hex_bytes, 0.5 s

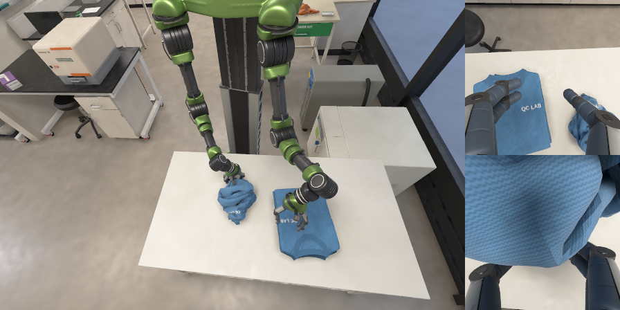R -77 1135 585, 0 100 0, -99 0 -14, 51, tips 0 -35 146, 12 34 147, -12 34 147. L 162 877 243, -14 91 -40, -96 -4 26, 66, tips 0 42 145, 12 -41 146, -12 -41 146. Base. Camera 1960, -6 83 56, 100 8 0

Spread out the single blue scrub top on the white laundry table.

7FB7FF88380080080096F80080080080080080080080080080080080080080080079C800800800800800800800800800800800800
